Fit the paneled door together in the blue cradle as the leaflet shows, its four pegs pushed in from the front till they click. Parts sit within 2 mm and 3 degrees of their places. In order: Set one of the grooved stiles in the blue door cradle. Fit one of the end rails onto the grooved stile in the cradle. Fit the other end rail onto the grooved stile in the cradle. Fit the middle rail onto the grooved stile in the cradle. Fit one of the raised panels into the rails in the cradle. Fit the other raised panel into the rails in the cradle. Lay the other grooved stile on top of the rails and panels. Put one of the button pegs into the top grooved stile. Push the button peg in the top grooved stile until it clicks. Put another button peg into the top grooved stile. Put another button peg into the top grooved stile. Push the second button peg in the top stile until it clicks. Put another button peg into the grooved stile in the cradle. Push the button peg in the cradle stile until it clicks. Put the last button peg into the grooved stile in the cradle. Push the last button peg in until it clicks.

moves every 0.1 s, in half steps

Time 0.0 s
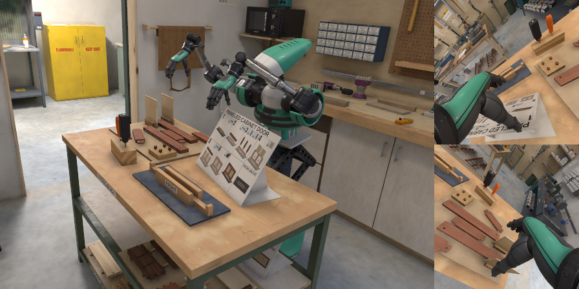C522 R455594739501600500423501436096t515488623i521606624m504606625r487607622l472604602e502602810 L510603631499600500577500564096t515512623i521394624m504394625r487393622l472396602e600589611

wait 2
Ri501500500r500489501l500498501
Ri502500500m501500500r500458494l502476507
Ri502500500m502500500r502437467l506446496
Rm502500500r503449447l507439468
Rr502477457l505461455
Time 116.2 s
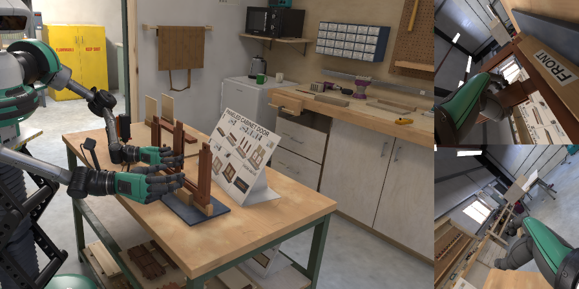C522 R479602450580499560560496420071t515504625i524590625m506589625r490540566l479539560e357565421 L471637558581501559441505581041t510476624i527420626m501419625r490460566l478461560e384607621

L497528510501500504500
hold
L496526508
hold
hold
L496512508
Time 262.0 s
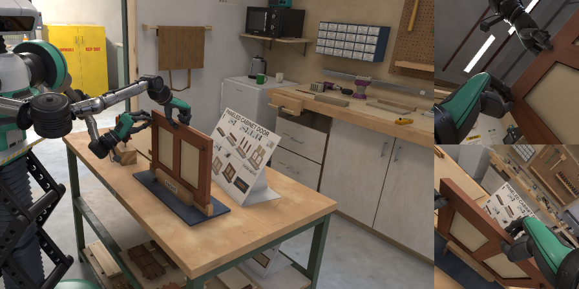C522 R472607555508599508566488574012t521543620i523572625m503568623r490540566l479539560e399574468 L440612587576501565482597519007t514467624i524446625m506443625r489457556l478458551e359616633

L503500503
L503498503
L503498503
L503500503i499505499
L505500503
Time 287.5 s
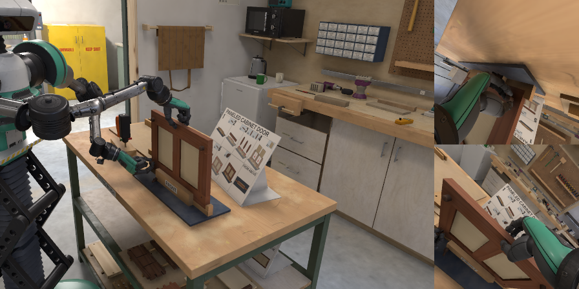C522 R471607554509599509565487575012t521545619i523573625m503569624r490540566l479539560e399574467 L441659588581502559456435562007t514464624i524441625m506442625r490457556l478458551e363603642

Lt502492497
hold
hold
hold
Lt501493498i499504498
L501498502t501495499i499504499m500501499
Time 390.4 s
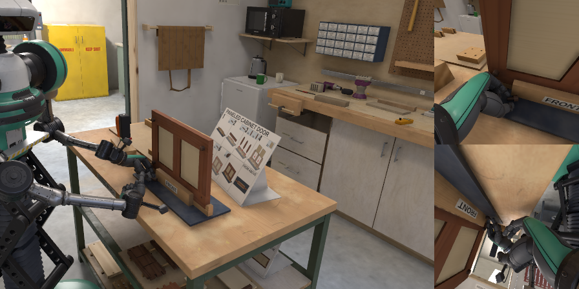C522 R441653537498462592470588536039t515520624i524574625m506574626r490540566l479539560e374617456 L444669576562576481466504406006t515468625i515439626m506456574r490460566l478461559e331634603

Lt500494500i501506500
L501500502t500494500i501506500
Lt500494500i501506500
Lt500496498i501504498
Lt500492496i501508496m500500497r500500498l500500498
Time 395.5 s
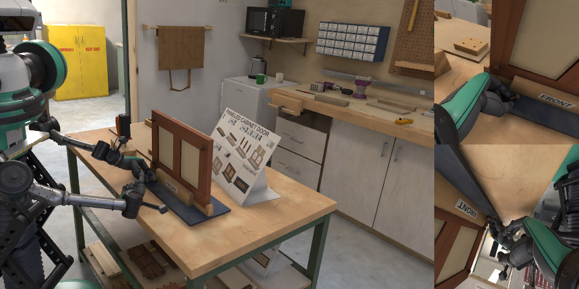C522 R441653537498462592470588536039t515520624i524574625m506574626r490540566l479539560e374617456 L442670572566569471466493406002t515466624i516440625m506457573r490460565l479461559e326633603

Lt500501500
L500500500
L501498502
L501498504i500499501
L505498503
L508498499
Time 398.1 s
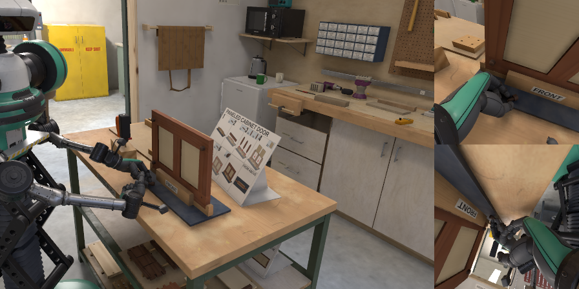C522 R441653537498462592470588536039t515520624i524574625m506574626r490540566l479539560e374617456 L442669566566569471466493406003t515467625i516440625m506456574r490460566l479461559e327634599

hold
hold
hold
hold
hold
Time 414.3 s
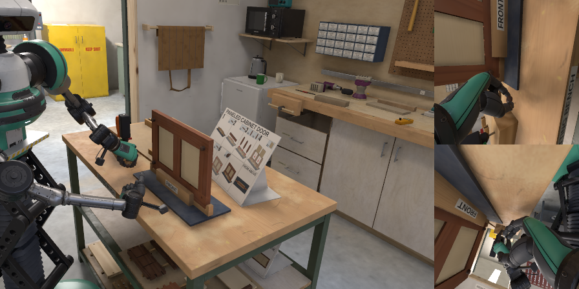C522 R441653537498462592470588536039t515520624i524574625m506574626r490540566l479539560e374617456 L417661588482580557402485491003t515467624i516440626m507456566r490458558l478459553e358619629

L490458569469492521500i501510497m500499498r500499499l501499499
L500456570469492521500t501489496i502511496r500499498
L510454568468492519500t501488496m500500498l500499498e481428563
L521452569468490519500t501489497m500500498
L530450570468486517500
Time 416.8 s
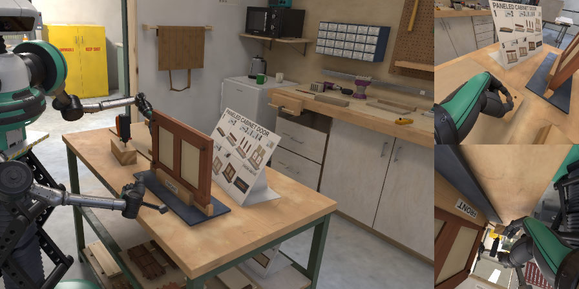C522 R441653537498462592470588536039t515520624i524574625m506574626r490540566l479539560e374617456 L438652645501574433400497496003t516467624i516440626m507456567r490458560l479459554e344618634

L491544499497494492500
L497532497
L499520498497498499500
hold
L500500500500500500500
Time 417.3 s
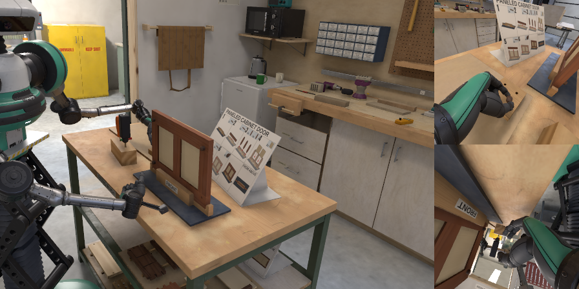C522 R441653537498462592470588536039t515520624i524574625m506574626r490540566l479539560e374617456 L437658645504573432400500493004t516467624i516440626m507456567r490459560l479459554e342621630

hold
hold
L500500500502500499500
L499502503503500497500
L499506503503500495500
L500508500
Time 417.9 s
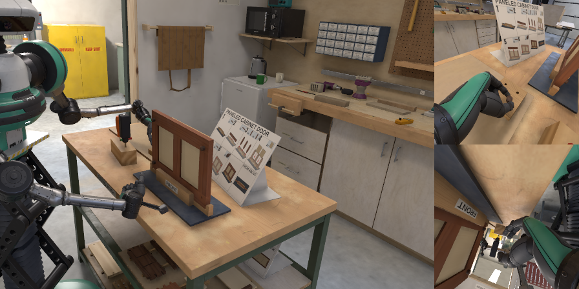C522 R441653537498462592470588536039t515520624i524574625m506574626r490540566l479539560e374617456 L437659645506574433400502493004t516467624i516440626m507456567r490459560l479459554e342621630

L500508500
L500508500
L500508500
L500508500
L500508500
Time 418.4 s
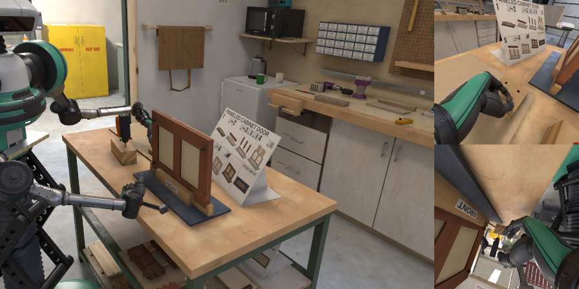C522 R441653537498462592470588536039t515520624i524574625m506574626r490540566l479539560e374617456 L438661646506574433400502493004t516467624i516440626m507456567r490459560l479459554e343621629

L499506498
L499504498
hold
hold
hold
L500502500
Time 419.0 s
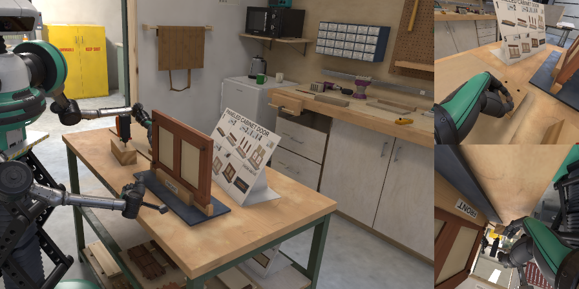C522 R441653537498462592470588536039t515520624i524574625m506574626r490540566l479539560e374617456 L438662645506574433400502493004t516467624i516440626m507456567r490459560l479459554e343622629

hold
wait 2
Lt500497499i500503499
Lt499500500i500501500
Lt500501500i500499500
Lt500502500i500498500
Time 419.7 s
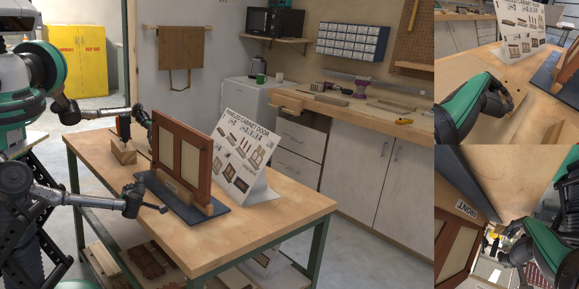C522 R441653537498462592470588536039t515520624i524574625m506574626r490540566l479539560e374617456 L438662645506574433400502493005t515468625i516440626m507456567r490459560l479459554e343622629

Lt501502500i500498500
Lt501503500i500497500
Lt500508500i499491500m500500502r500500502l500500502
Lt499506500i499492499m500500505r500500503l500501504
Li499495499m499500505r500499503
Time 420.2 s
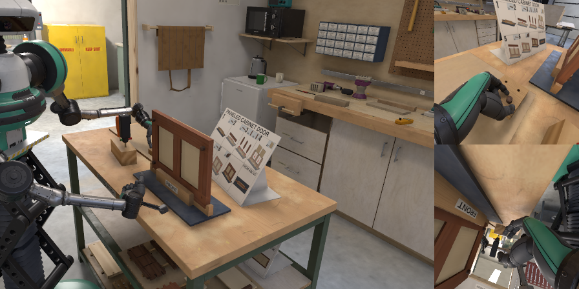C522 R441653537498462592470588536039t515520624i524574625m506574626r490540566l479539560e374617456 L438662645506574433400502493014t516474625i515433626m507456568r490459561l478459555e343622629

Lm499500504r500500502l501501503
Lr500500502l500500501
Lm500500502l500500501
hold
Lr500501501
hold
Li500501500r500501501l501501501
hold
L498494501
L498484501
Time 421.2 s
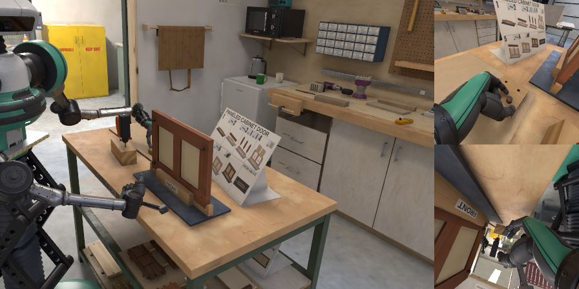C522 R441653537498462592470588536039t515520624i524574625m506574626r490540566l479539560e374617456 L438662645506574433400502493018t515476625i515430625m506457574r490460566l479461560e343622629

L500472500
L500464500
L501458502502504499500
L503452503504512499500
L504450507506520498500
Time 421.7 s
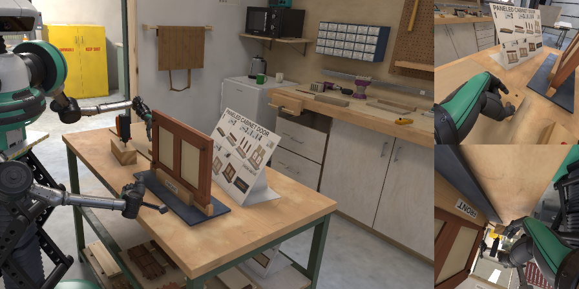C522 R441653537498462592470588536039t515520624i524574625m506574626r490540566l479539560e374617456 L437652646504575434400503497018t515476625i515430625m506457574r490460566l479461560e342620632

L506454511509526495500
L504456513511532494500
L503458514513534494500
L502462512513534494500
L502470512512536492500
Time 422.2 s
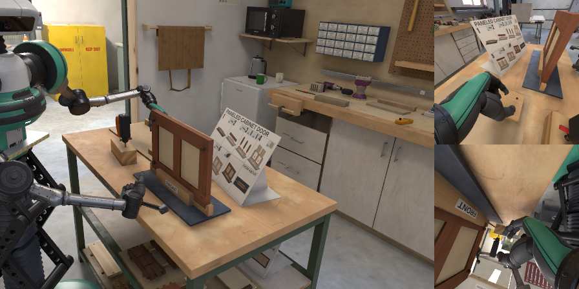C522 R441653537498462592470588536039t515520624i524574625m506574626r490540566l479539560e374617456 L438641649490582444404506526018t515476625i515430625m506457574r490460566l479461560e351611639

L501476510512536492500
L500480506514534491500
L503486501514534491500
L504492499514534491500
L507496496514534491500
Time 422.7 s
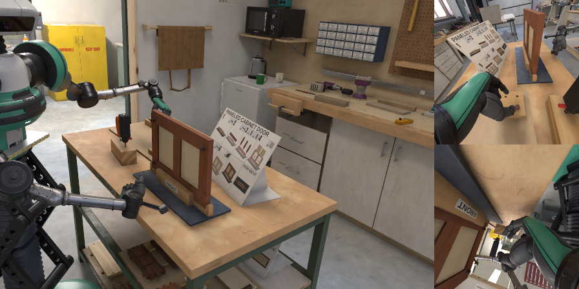C522 R441653537498462592470588536039t515520624i524574625m506574626r490540566l479539560e374617456 L438637651481589459418509556018t515476625i515430625m506457574r490460566l479461560e359604643

L510500492514536491500
L510500492508528493500
L507500496503512497500
hold
hold
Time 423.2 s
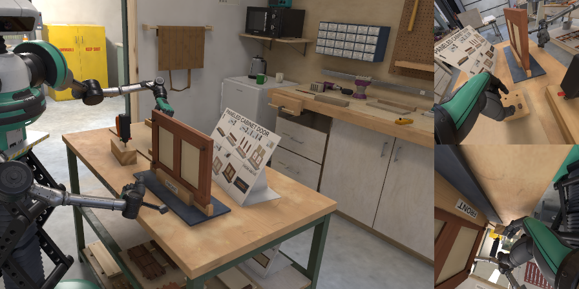C522 R441653537498462592470588536039t515520624i524574625m506574626r490540566l479539560e374617456 L440638650479593469430508571018t515476625i515430625m506457574r490460566l479461560e365601643

hold
L500498500t500501500i500498500m500500501
Lt500508501i500489502m499499510
Lt500521502i503478502m498486535
Lt500530499i506471499m499463547
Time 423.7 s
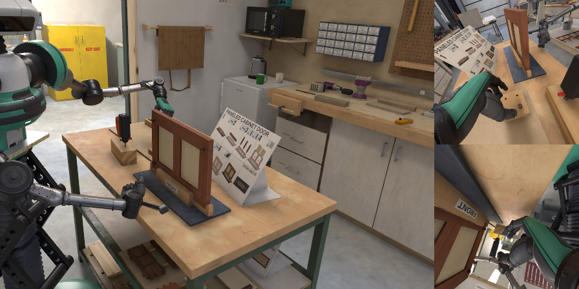C522 R441653537498462592470588536039t515520624i524574625m506574626r490540566l479539560e374617456 L440637650479593469430508571042t515490627i516414628m505452598r490460566l479461560e365601643

Lt500527497i504478497m499442538
Li506486497m502451516
Lt500508498m502472502
Lm501490499
Li501499500
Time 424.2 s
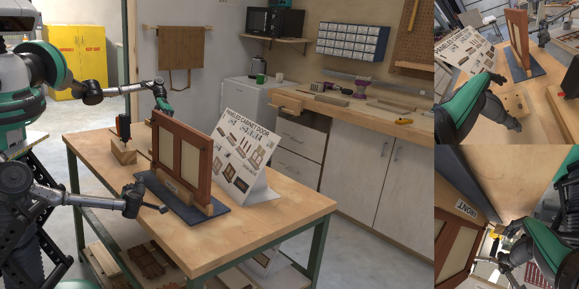C522 R441653537498462592470588536039t515520624i524574625m506574626r490540566l479539560e374617456 L440637650479593469430508571096t515512623i524395624m506395625r490460566l479461560e365601643

hold
L501500497501504497500t500495501i500509501m500507500
L504502494503510497500t500489501i500512501m500512500
L508502491505514496500t500488501i500512500m500512500
L509502490505518496500t500487500i500511500m500512500
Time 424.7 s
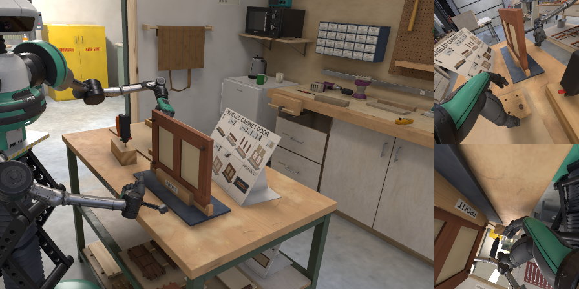C522 R441653537498462592470588536039t515520624i524574625m506574626r490540566l479539560e374617456 L441638649479594473436508577079t515501624i524408625m506406625r490460566l479461560e366601643

L511504490504520494500t500487500i500512500m500512500
L513504487504518494500t500487500i500513500m500512500
L513504487504518494500t500487500i500512500m500512500
L513506487504520492500t500489500i500511500m500512500
L510506486504520492500t500491500i500505500m500505500
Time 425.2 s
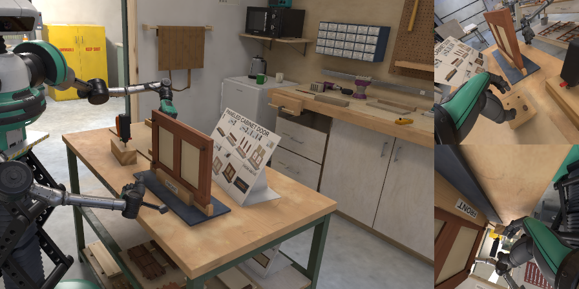C522 R441653537498462592470588536039t515520624i524574625m506574626r490540566l479539560e374617456 L445640646480596481451507587041t515482624i524426625m506425625r490460566l479461560e372599641

L508506487504518492500t500498500i500504500m500505500
L507508489504518492500t500498500
L505508490504518492500t500498500i500502500
L501508491504518492500t501486497i499507498m500506498r500500498l500499498
L497510492504518492500t500499500i500501500m500501500r500500501l500499500
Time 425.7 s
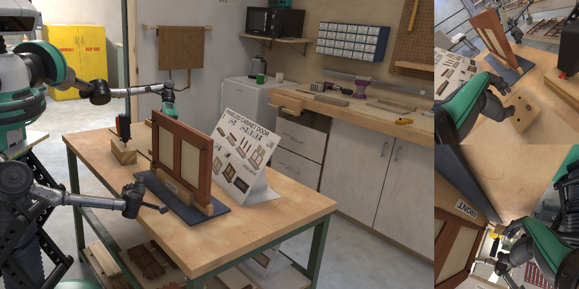C522 R441653537498462592470588536039t515520624i524574625m506574626r490540566l479539560e374617456 L446642644484598488467507594026t515473623i523432624m506431624r490460565l479461559e375599639

L494510494504518492500i500498500m500499500r500500501
L492512494506518492500t499506501i501496501l500500501
L490512495505518490500
L487512498503518490500
L483514499503518490500
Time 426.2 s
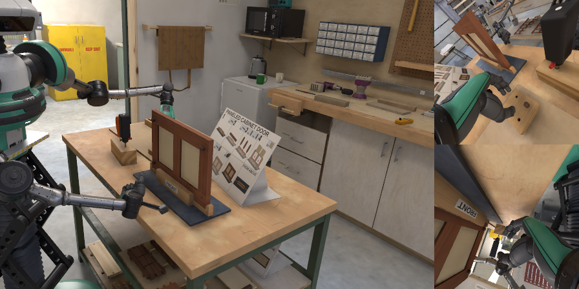C522 R441653537498462592470588536039t515520624i524574625m506574626r490540566l479539560e374617456 L444645643491599494484505599034t515478624i524429625m506429625r490460566l478461560e372601639

L482514502505518490500
L480516503505518490500
L480518503504516492500
L480524503504514492500
L484528501504512492500
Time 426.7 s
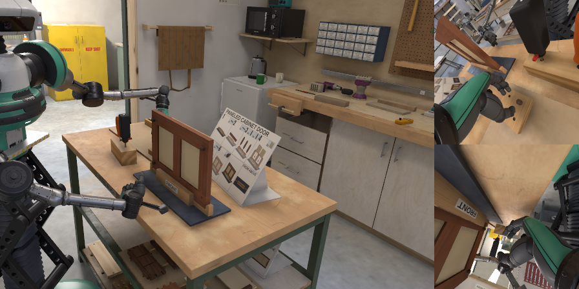C522 R441653537498462592470588536039t515520624i524574625m506574626r490540566l479539560e374617456 L439651644499600499500501600034t515478624i524429625m506429625r490460566l478461560e366603641

L486530503503510495500
L492528501501506497500
L496520499
hold
hold
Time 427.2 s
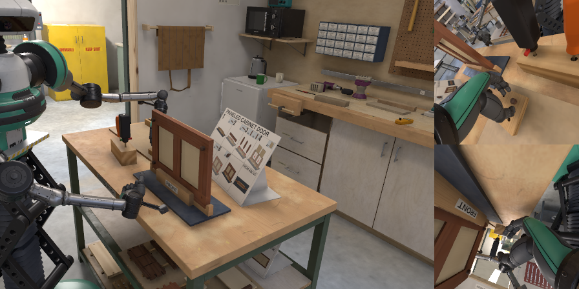C522 R441653537498462592470588536039t515520624i524574625m506574626r490540566l479539560e374617456 L437656644501600500503500600034t515478624i524429625m506429625r490460566l478461560e364604641

L500500500
hold
L500506500
L500516500
L500526500
L502530499
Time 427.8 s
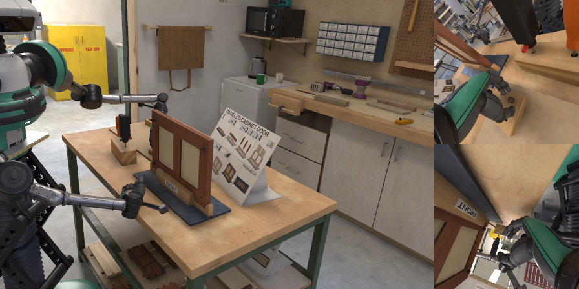C522 R441653537498462592470588536039t515520624i524574625m506574626r490540566l479539560e374617456 L437659644501600500503500600034t515478624i524429625m506429625r490460566l478461560e365605640

L502524499
L500510500500502500500
hold
L500498500
hold
Lt500495500i500505500m500504500
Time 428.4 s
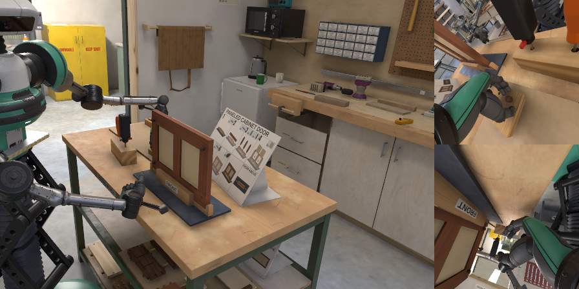C522 R441653537498462592470588536039t515520624i524574625m506574626r490540566l479539560e374617456 L438662644501600500504500600034t515478624i524429625m506429625r490460566l478461560e366606639

hold
Li500505500m500504500
Lt500497500i500505500m500504500
Lt500497500i500505500m500504500
Lt500497500i500505500m500504500
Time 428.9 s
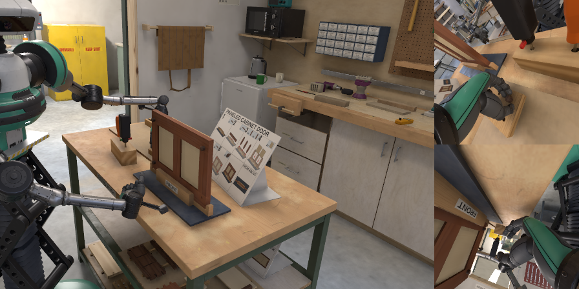C522 R441653537498462592470588536039t515520624i524574625m506574626r490540566l479539560e374617456 L438662644501600500504500600020t515472624i524437625m506436625r490460566l478461560e366606639

Lt500496500i500505500m500504500
Li500505500m500504500
Lt500496500i500505500m500504500
Lt500496500i500506500m500504500
Lt500496500i500501499m500504500
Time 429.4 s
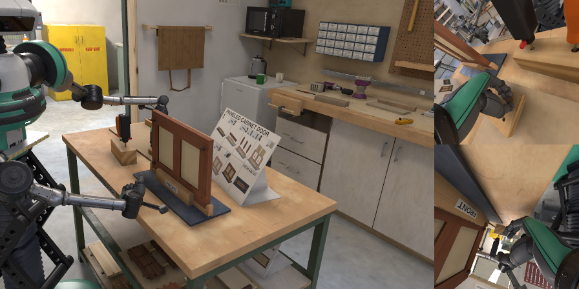C522 R441653537498462592470588536039t515520624i524574625m506574626r490540566l479539560e374617456 L438662644501600500504500600010t515468624i525443626m506442625r490460566l478461560e366606639

Lt500501500i499500499m500504500
Lm500505500
Lt501495498i499505499m500500499r500500499
Lt501490498i499506499m500500499r500500497l501500498
hold
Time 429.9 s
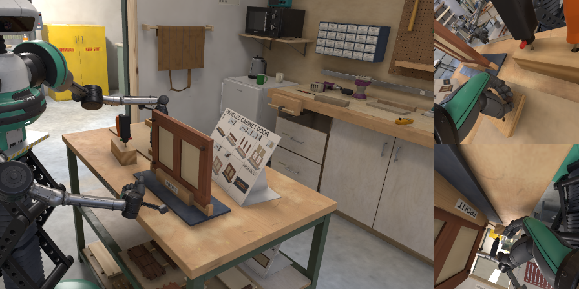C522 R441653537498462592470588536039t515520624i524574625m506574626r490540566l479539560e374617456 L438662644501600500504500600008t515467624i524443626m506443625r490460565l479461559e366606639

Lm500502499r500500497l501500497
Lt501493498i499506498r500500497
Lr500500497l500500498
Lr500500497l500500498
hold
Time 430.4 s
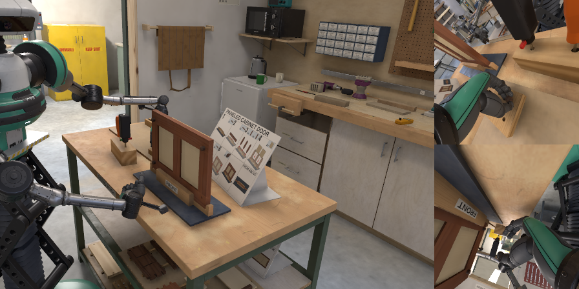C522 R441653537498462592470588536039t515520624i524574625m506574626r490540566l479539560e374617456 L438662644501600500504500600008t515466624i524443626m506443625r490460561l479460555e366606639

L500496500r500499498l501499498
L500490500t501492498r500499498l501499498
L500484500r500499498l500499498
L500480500m500503499r500499498
L500474500i498507498l500499498
